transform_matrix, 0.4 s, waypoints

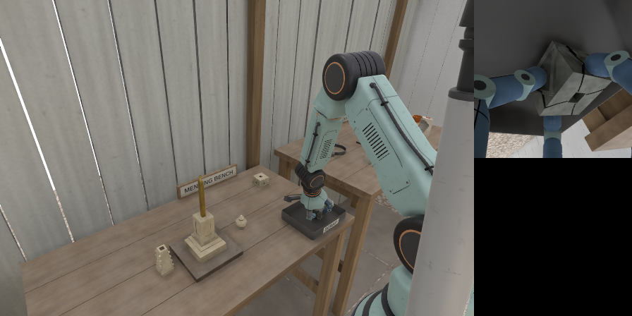R 401 -244 41, 12 -44 -89, 27 -85 46, 44, tips 0 -15 145, 34 19 146, -32 18 146. Base. Camera -88 518 720, 70 -55 -46, -62 -79 0
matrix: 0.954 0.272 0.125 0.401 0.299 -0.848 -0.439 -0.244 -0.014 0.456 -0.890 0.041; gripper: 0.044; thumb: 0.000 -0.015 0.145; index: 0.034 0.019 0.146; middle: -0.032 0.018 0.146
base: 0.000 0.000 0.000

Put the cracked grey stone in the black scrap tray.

matrix: 0.954 0.273 0.126 0.401 0.300 -0.846 -0.440 -0.244 -0.013 0.457 -0.889 0.034; gripper: 0.030; thumb: -0.001 -0.004 0.140; index: 0.003 0.009 0.134; middle: -0.001 0.009 0.133
